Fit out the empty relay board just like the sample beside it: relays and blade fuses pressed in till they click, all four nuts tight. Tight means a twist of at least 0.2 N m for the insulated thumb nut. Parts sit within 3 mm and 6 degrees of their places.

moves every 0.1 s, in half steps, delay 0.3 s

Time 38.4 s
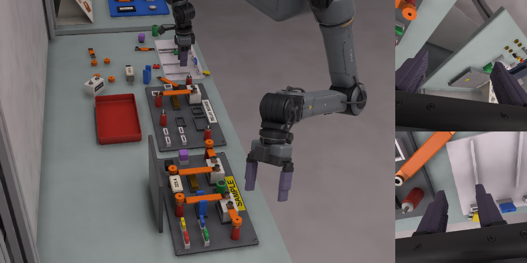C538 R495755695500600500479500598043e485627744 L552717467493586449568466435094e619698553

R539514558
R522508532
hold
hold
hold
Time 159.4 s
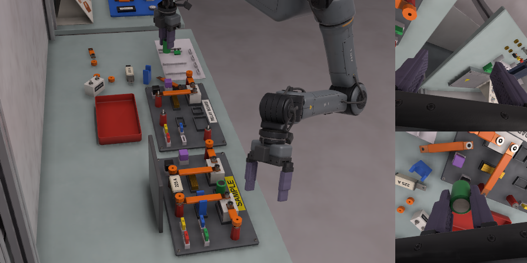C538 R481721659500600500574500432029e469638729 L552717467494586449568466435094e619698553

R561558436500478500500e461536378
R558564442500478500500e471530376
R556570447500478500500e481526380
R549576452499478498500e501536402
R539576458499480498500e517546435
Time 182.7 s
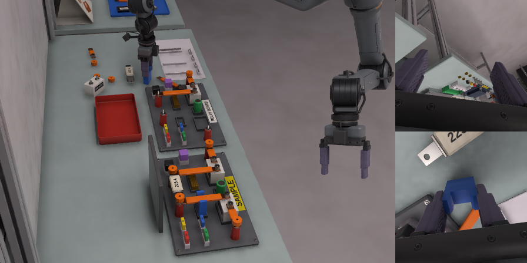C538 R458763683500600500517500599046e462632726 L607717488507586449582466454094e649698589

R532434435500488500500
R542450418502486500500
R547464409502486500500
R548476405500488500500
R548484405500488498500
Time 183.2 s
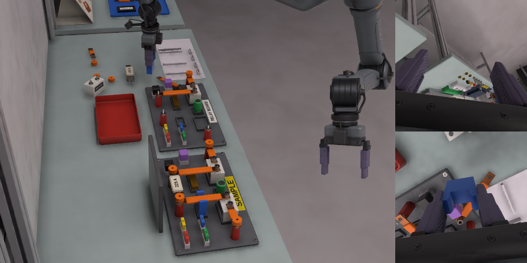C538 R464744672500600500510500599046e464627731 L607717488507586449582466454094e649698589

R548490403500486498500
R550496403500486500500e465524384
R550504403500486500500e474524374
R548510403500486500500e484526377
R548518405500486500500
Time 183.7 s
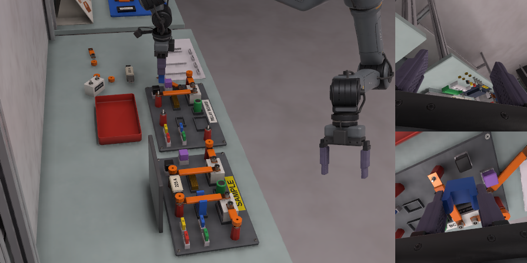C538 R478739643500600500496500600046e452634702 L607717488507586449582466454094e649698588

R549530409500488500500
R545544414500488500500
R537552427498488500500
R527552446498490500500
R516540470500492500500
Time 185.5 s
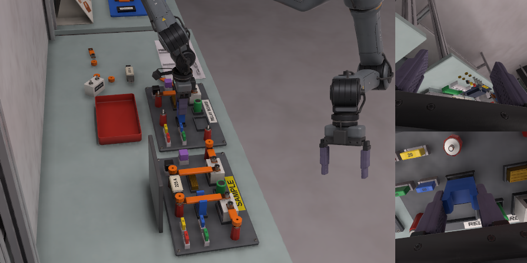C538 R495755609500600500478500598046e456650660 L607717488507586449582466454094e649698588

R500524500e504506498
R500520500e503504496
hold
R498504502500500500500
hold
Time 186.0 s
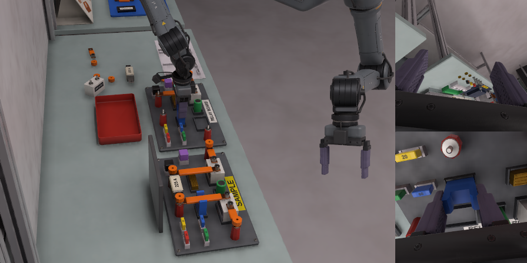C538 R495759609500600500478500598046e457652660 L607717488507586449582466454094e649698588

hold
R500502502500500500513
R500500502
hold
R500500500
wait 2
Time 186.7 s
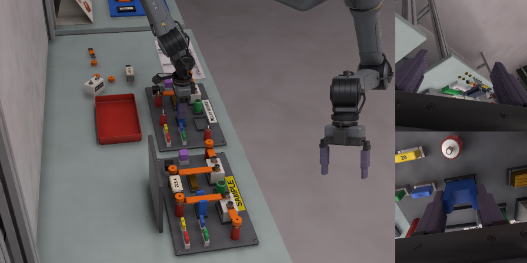C538 R495760609500600500478500597046e457652660 L607717488507586449582466454094e649698589

hold
hold
R500474500
R496450501
R483452508500498500500
R468466520500494500500
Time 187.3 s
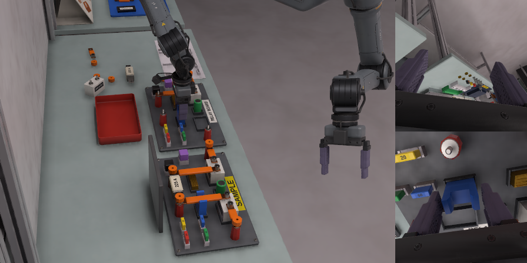C538 R495759609500600500478500598059e457652660 L607717488507586449582466454094e649698589

R444478535502488500500
R421486544502482500500
R414490549500478500500
R414492551498474500500e487464570
R414494551500474500500
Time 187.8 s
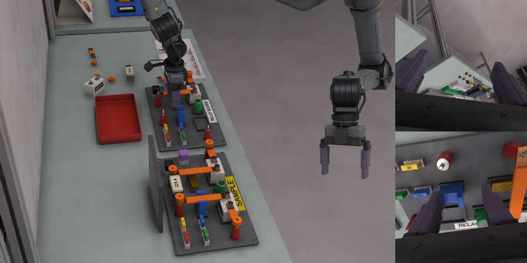C538 R486749615500600500471500596059e452644667 L607717488507586449582466454094e649698589

R410496550500474500500
R410498550500474500500
R412500552500474500500
R414500549500474500500
R414502551500474500500
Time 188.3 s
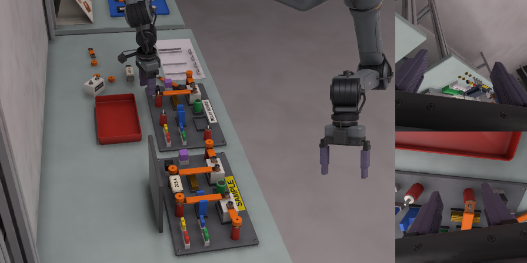C538 R461747629500600500449500586059e449636686 L607717488507586449582466454094e649698589

R412504552500474502500e501482526
R412504552500474502500
R411506548500474500500
R414510551500474500500
R414514549500472500500
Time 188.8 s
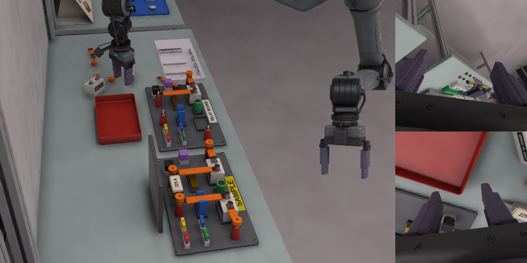C538 R437748643500600500429500571059e450631698 L607717488507586449582466454094e649698589

R416518549500474502500
R427522542500478502500
R444524533500482500500
R470516516500490500500
R491504505500496502500
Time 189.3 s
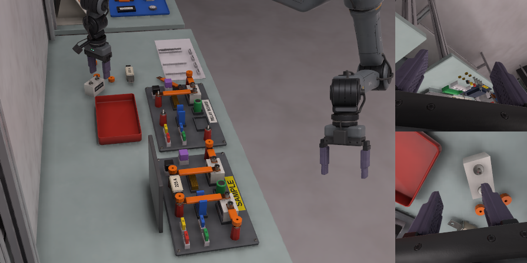C538 R412752658500600500413500550059e450632697 L607717488507586449582466454094e649699588

hold
R500500500
hold
hold
hold
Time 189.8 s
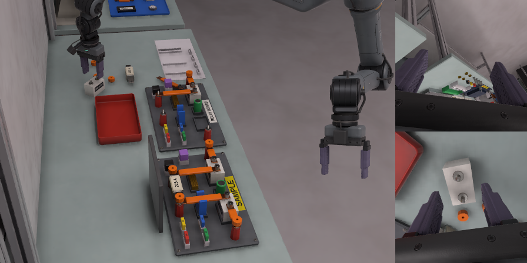C538 R408754660500600500411500545059e450634696 L607717488507586449582466454094e649699588

R502502500
hold
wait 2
R500520500
R500542500
R502550500
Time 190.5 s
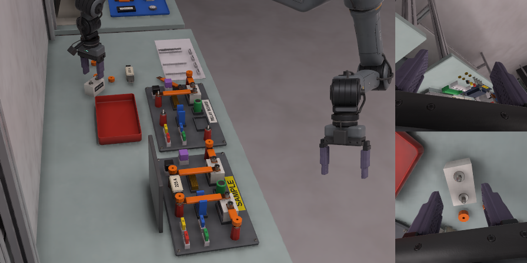C538 R408755660500600500411500545059e450634696 L607717488507586449582466454094e649699588

R500546500500498500500
R498538500
R500530500
R500516500
hold
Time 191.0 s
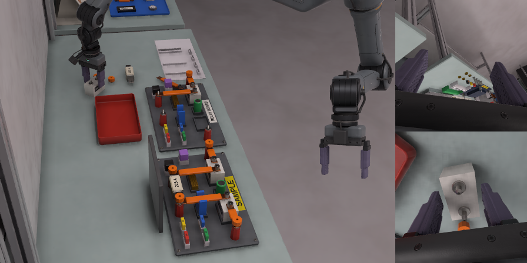C538 R408766660500600500410500545059e451642689 L607717488507586449582466454094e649699588

hold
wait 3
R498498500
hold
hold
hold
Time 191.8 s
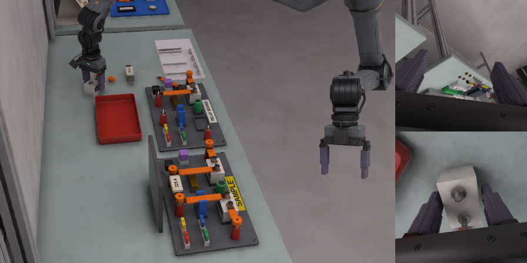C538 R408768660500600500410500545059e451643688 L607717488507586449582466454094e649699588

R500500502500500500460
R500500500500500500460
R500500500500500500460
hold
R500500500500500500460
R500500500500500500490
R504486499500500500490
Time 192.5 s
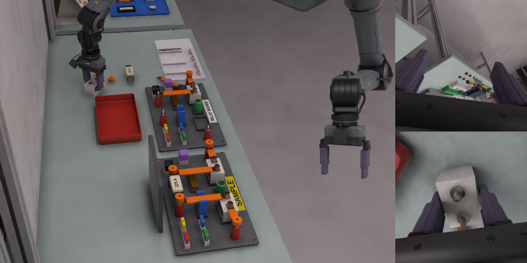C538 R408768660500600500410500545044e451643688 L607717488507586449582466454094e649699588

R508458497500500500490
R521436489500498500500e492446535
R545430476500494500500
R568438465500490500500
R582448461500486500500
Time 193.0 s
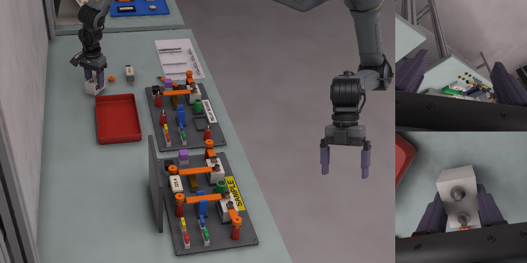C538 R410762659500600500410500544044e450637693 L607717488507586449582466454094e649699588

R585454459500484498500
R585456457500484498500
R585460457500484498500
R587464457500484500500
R589466456500484500500e495490480
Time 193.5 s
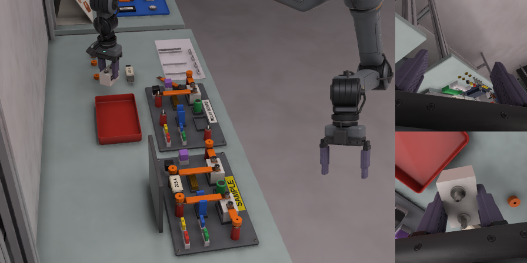C538 R428748651499600500406499535044e450629701 L607717488507586449582466454094e649698588

R591468456500484498500e492486473
R591472456500486498500
R591476456500486500500
R593480454500484500500
R593484454500484498500
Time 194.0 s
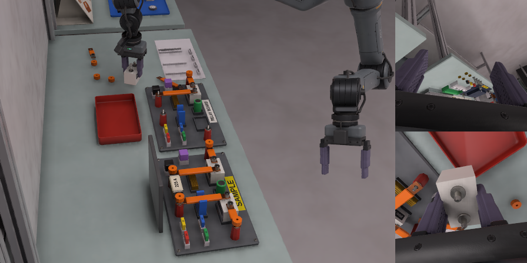C538 R454738638500600500402500519044e449625696 L607717488507586449582466454094e649698588

R593490456500484498500
R593496456500484500500e502510409
R593506456500484500500e508514402
R593514454500484498500
R589526456500484498500
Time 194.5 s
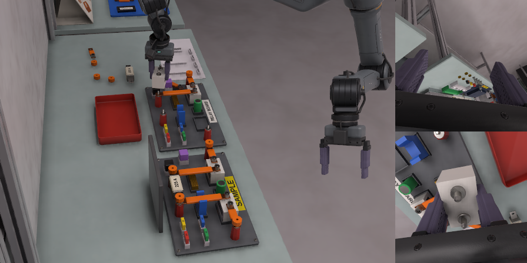C538 R478734626500600500400500506044e448627682 L607717488507586449582466454094e649698588

R583542459500484500500
R576556464500484500500
R565570470500484500500
R550572478500486500500
R532566486500488500500
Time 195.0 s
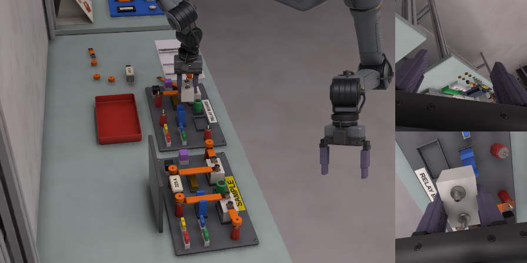C538 R502741614500600500400500490044e453635656 L607717488507586449582466454094e649698588

R517546492498492500500
R505524495498496500500e509510491
R500508498
hold
hold
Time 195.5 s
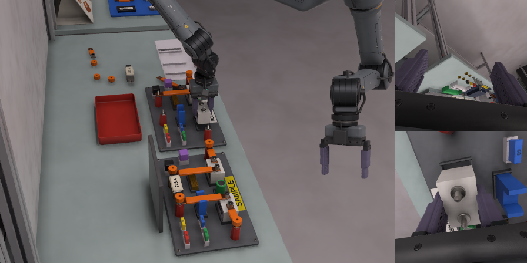C538 R515758609500600500402500478044e462649643 L607717488507586449582466454094e649698588

hold
R500508500
R500520500
R502522500
R500518500
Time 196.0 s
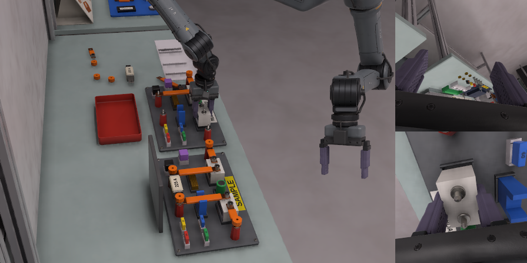C538 R515760608500600500403500478044e463649643 L607717488507586449582466454094e649698589

hold
R500502500
hold
hold
R500502500500500500512
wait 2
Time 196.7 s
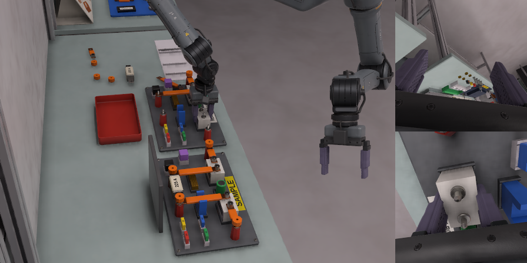C538 R515765608500600500403500478044e464652643 L607717488507586449582466454094e649698589

hold
hold
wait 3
R500472500
R500442500
R496436502500502500500
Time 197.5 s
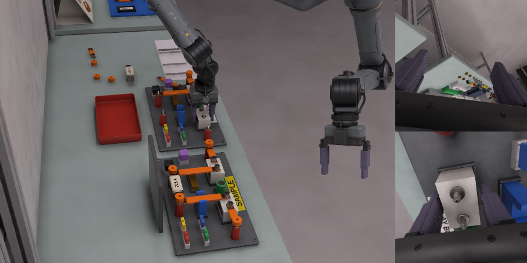C538 R515765608500600500403500478056e464652643 L607717488507586449582466454094e649698589

R495446509500504500500
R488462530500516500500
R476474549500532500500
R471484560498548498500
R469490560496562497500
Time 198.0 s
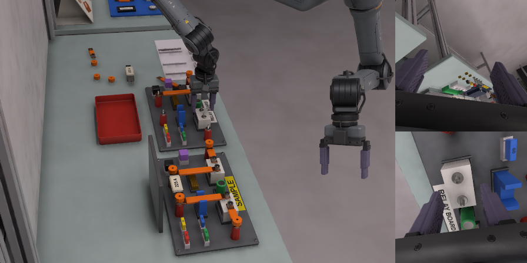C538 R514752609500600499402500479056e460645644 L607717488507586449582466454094e649698589

R470494562496566497500e473492592
R470496562498566496500
R470498562498568496500
R470500564498568496500
R468500565497568494500
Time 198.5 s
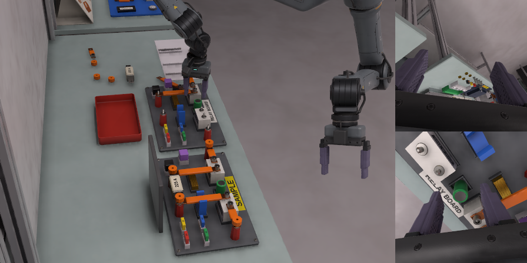C538 R507748625501600496404502526056e452643665 L607717488507586449582466454094e649698589

R468502563497566494500
R468504563497566494500
R470504562497568494500
R470506562497568492500
R470508562497566492500
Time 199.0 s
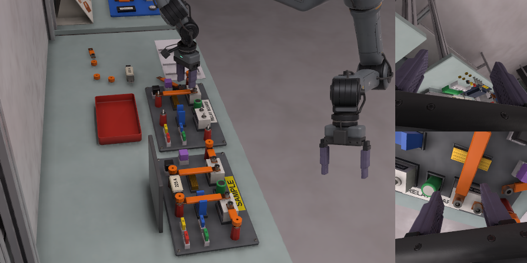C538 R498748642502600493440507579056e451641695 L607717488507586449582466454094e649698589

R470512562497566492500
R469514560497566492500
R469518560497566490500
R471522560499566490500
R471526558499566490500
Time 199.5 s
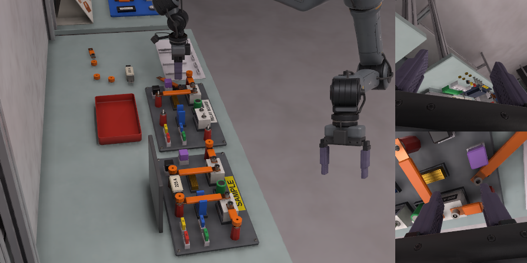C538 R490750659503599489501511599056e460635722 L607717488507586449582466454094e649698589

R474530552496564488500
R479532543499556490500
R484530532499544492500
R492518517499526496500
R497506506
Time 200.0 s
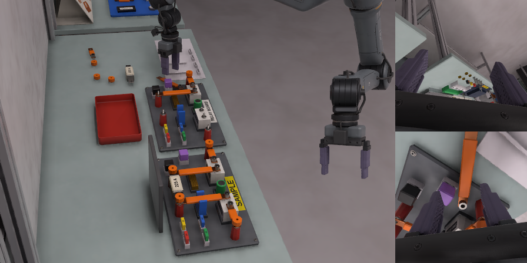C538 R482756675504599484560510579056e467629734 L607717488507586449582466454094e649698589

hold
hold
R501526494500498500474
R503550492
R505550489
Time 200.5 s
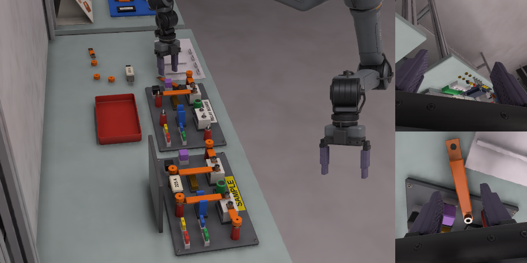C538 R480760680504598483576508564056e468630735 L607717488507586449582466454094e649698589

R503536494
R500520498
R500506500
hold
hold
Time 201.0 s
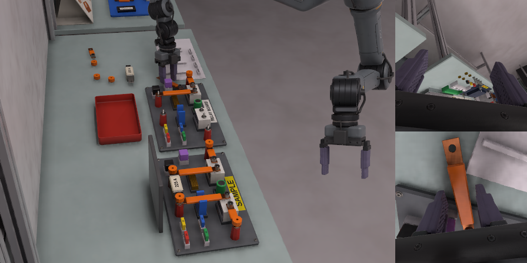C538 R480770678504598483576508565036e464637728 L607717488507586449582466454094e649698588

hold
hold
R500500500500500500470
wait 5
R500484500
R500456500
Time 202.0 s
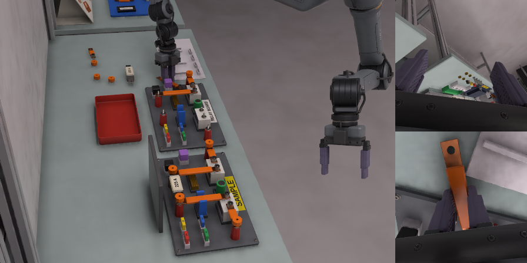C538 R480771678504598483576508565022e464638728 L607717488507586449582466454094e649698589

R498438500
R498432500
R490432503502504500500
R477436509506514499500
R462444517508520499500
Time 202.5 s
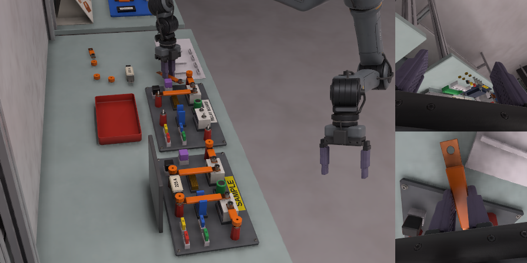C538 R480761678504599483576508565022e468630735 L607717488507586449582466454094e649698589

R450452520508524499500
R446478523510526499500
R450514520510526499500
R460546515510526499500
R471572512510530501500
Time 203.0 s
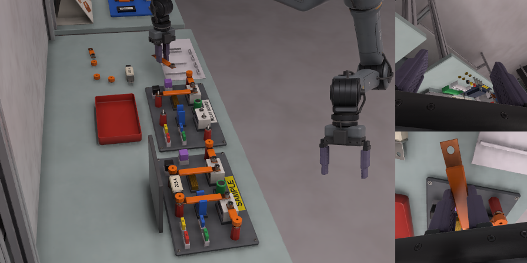C538 R472746681502599488584505554022e473622741 L607717488507586449582466454094e649698589

R479578509510530503500
R487568508508524503500e468536452
R493546505506516501500e479528464
R492522501502508502500e492514485
R501508504502504500500
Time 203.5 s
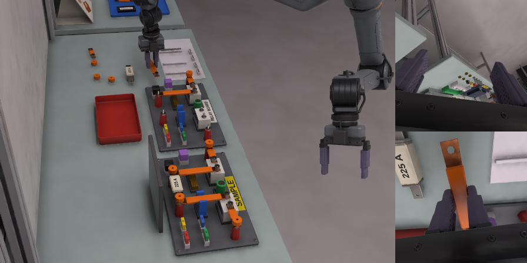C538 R462761686501600498596500527022e464631730 L607717488507586449582466454094e649698588

hold
hold
R500512498494500499500
R500524500490500497500
R500528502487500496500
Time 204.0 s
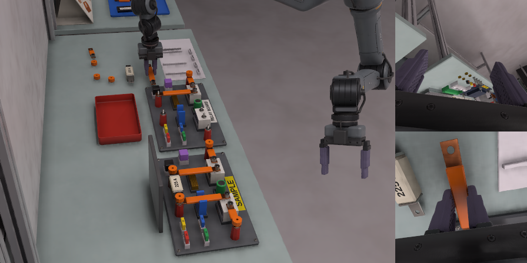C538 R461766686500600500598500521022e463634728 L607717488507586449582466454094e649698589

R500524500487502496500
R500512498
hold
hold
R500500500498500500510
